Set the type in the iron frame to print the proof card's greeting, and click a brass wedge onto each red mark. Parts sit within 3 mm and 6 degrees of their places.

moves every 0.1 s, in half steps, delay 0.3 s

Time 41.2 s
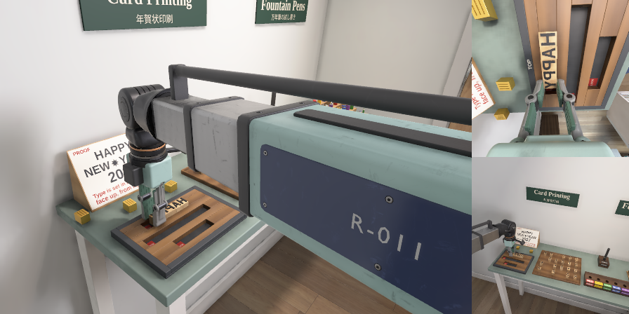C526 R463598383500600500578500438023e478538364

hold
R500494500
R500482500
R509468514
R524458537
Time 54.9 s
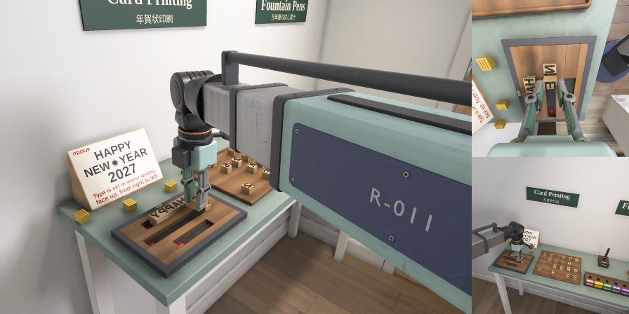C526 R483593391500600500579500438023e496534370

R504514505
hold
R502504504
hold
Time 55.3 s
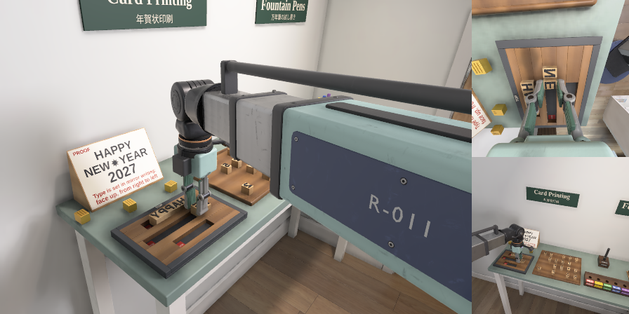C526 R483597392500600500579500438023e496537370

hold
R500500500501500502510
R500500500501500502507
hold
hold
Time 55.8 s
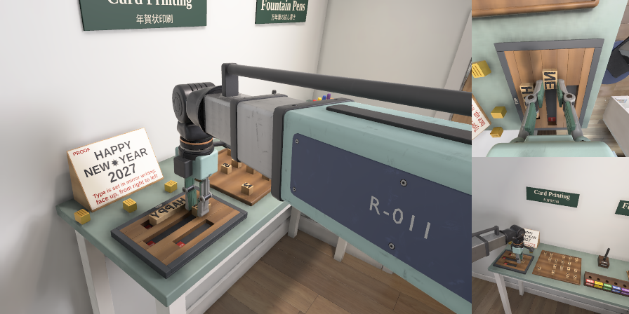C526 R484598392500600500579500438023e496538371

R500494500
R500480500
R510466515
R526458541
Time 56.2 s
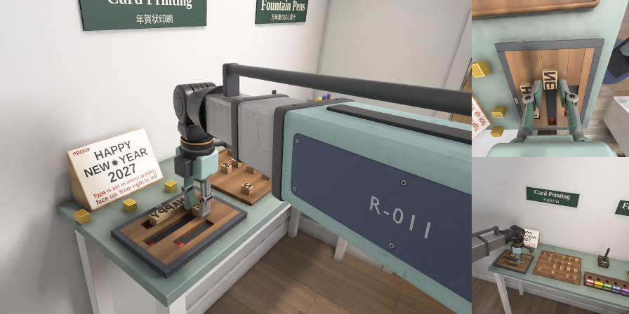C526 R484598392499600501579501438030e497538370

R545462571500502500506
R563476598
R573488616
R580496624499502498500
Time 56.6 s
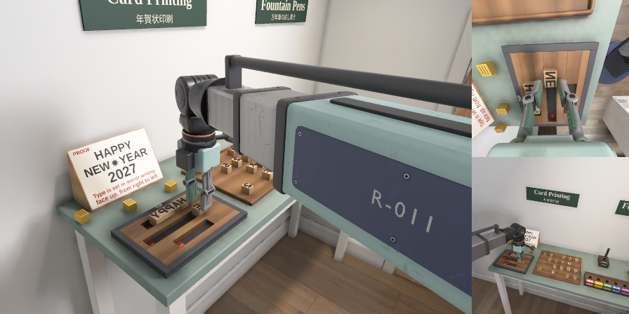C526 R485594394499600501579501438030e498535372

R582500625
R582500625
R582500625
R583500626502502499500
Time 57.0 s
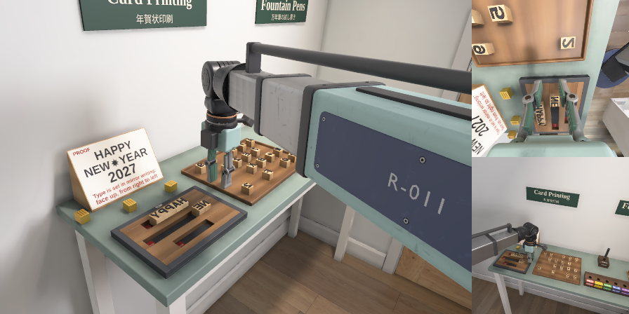C526 R495591409499600500578501438030e506532388

R583500626
R583500626
R580500626500502500500
R580500626
